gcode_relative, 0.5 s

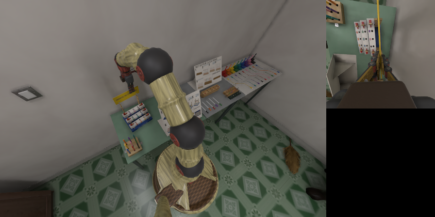R 695 -1 327, 7 0 -100, 100 6 7, 2. Camera 38 150 969, 46 -33 -82, -58 -82 0

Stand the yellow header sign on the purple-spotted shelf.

G91 G1 X1.1 Y1.5 Z-8.5 A0.2 B0.5 C0.0 S0.0
